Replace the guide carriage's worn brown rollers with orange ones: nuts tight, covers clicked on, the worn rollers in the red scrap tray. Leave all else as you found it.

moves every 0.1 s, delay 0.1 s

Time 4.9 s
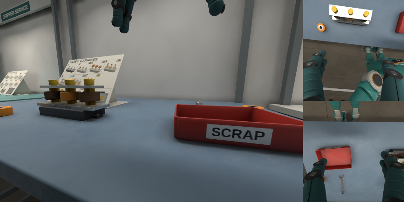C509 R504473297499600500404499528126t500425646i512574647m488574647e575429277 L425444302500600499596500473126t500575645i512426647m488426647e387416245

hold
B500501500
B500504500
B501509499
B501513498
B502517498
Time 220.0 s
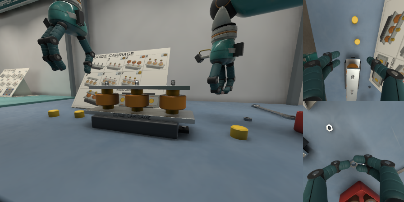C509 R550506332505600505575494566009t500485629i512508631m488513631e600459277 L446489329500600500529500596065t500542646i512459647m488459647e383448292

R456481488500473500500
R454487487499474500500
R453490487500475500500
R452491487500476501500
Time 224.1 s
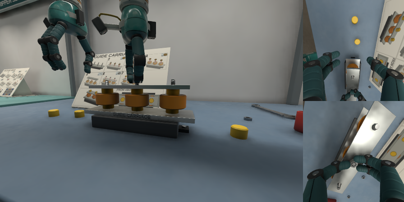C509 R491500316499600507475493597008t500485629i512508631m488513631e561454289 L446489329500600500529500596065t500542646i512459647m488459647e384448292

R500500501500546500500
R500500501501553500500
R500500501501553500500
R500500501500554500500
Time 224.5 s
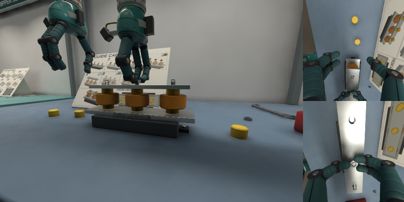C509 R491500316503600506537493593008t500485629i512508631m488513630e559453289 L446489329500600500529500596065t500542646i512459647m488459647e384448292

R500500501500555500500t500503498m500496498
R501500501501554500500
R501500500501553500500
R501500500501554500500
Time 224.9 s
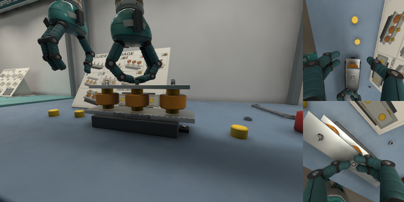C509 R491500316506600502589493545008t500485628i512508631m488513630e557451289 L446489329500600500529500596065t500542646i512459647m488459647e384448292

R501500500500554500500
R501500500500554500500e499492498
R501500500501554500500
R501500500501554500500
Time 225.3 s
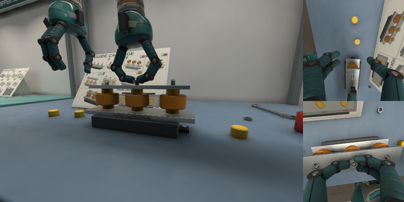C509 R491500316506600497594493467008t500485628i512508631m488513630e556449288 L446489329500600500529500596065t500542646i512459647m488459647e384448292

R501500500501554500500
R501500500501554500500
R501500499501554500500
R501501499500554500500
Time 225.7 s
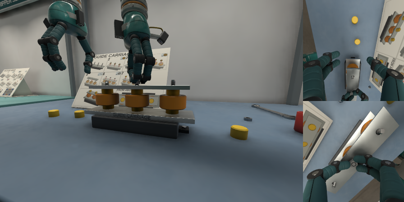C509 R491500316502600494531494405008t500485628i512508631m488513630e557446287 L446489329500600500529500596065t500542646i512459647m488459647e384448292

R500501499500554500500
R500500499501554500500
R500500499501554500500
R500501499500554500500
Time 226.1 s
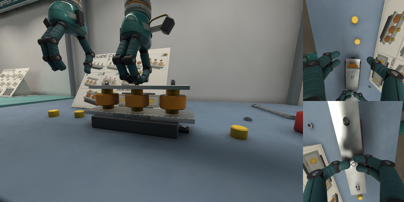C509 R491500316496600495452494413008t500485628i512508631m488513630e560443286 L446489329500600500529500596065t500542646i512459647m488459647e383448292

R500501499500554500500
R500501499501555500500e502484493
R500500500501550500500
R500500500500531500500
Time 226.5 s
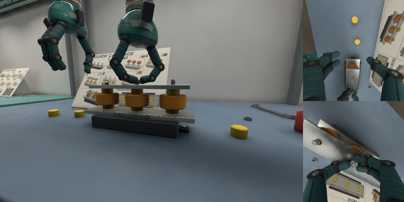C509 R491500316494600499406494466008t500485628i512508630m488513630e562437284 L446489329500600500529500596065t500542646i512459647m488459647e384448292

hold
R501500500500502500500i500499500m500497499
Rt500502499
hold
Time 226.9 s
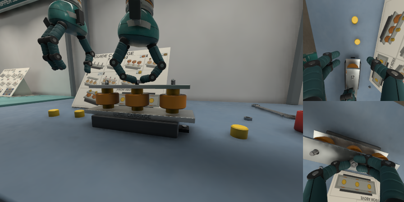C509 R491500316494600501400494493008t500485628i512508631m488513630e562435283 L446489329500600500529500596065t500542646i512459647m488459647e384448292

Rm500498499
R501501500500498496500t500501500i500499500m500499500
R501502501499497493500t500499500i500501500m500501500
R501502501499496495500t500497500i500502500m500502500
R501502501500492498500t500496500i500504500m500503500
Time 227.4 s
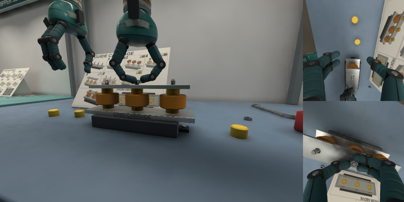C509 R491500316497600501400497491009t500485628i512509631m488514631e559435283 L446489329500600500529500596065t500542646i512459647m488459647e384448292

R501501501500474500500t500495500i500505500m500505500
R500500500500454500500t500498501i500510500m500505500
R500500500500445500500t500499501i500510499m500504500
R500500501499443500500i500505500m500501500
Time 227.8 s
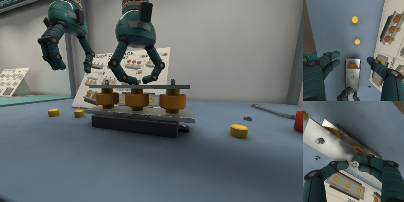C509 R492500316500600500411500454018t500480628i512514631m488518631e559437284 L446489329500600500529500596065t500542646i512459647m488459647e384448292

R500500501499443500500i500501500m500499500
R499500500500443500500
R499500500500443500500
R500500500499443500500
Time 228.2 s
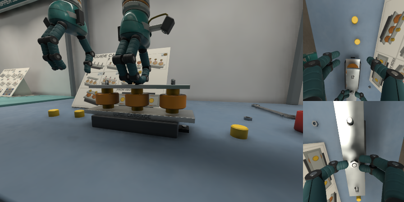C509 R492500316500600500477500403021t500480629i512519631m488519631e560442286 L446489329500600500529500596065t500542646i512459647m488459647e384448292

R499500500499443500500e500506502
R499500500500443500500
R499500500500442500500
R500501500499443500500
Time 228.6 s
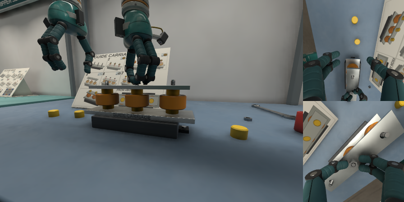C509 R491501316500600500559500419021t500480629i512519631m488518630e560446287 L446489329500600500529500596065t500542646i512459647m488459647e383448292

R500500500499443500500
R500500500500443500500
R499500500500443500500
R499500500500443500500
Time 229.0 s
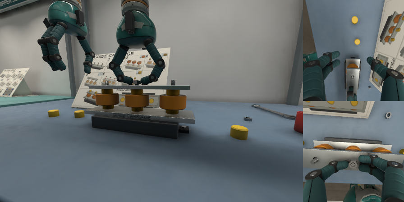C509 R491501316500600500600500492021t500480629i512519631m488518630e560450288 L446489329500600500529500596065t500542646i512459647m488459647e383448292

R500500500499443500500
R500500499499442500500
R500500499500443500500
R500500499500443500500
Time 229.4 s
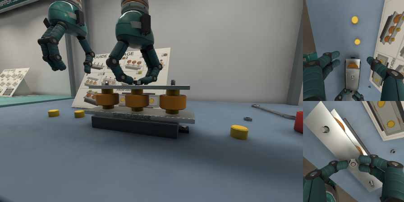C509 R491501316500600500571500571021t500480629i512519631m488518630e560453289 L446489329500600500529500596065t500542646i512459647m488459647e383448292

R500500500499443500500
R500500500499443500500
R500500500500443500500
R501500500500446500500
